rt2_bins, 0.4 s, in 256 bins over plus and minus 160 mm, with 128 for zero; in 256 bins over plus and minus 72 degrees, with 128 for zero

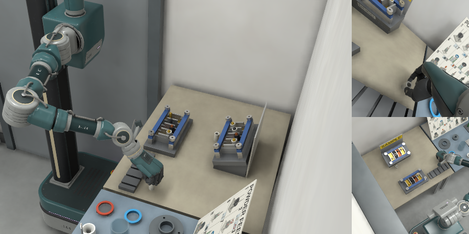R 525 -364 37, 1 0 -100, 100 0 1, 6, tips 15 33 124, 16 63 125, 7 44 68, -10 40 61, -21 40 55. Base. Camera 909 -1338 1170, -24 74 -63, 94 34 5

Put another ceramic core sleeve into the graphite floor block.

0 128 128 153 128 128 128 255 128 128 128 128 128 128 128 128 126 128 128 127 128 129 126 128 128 128
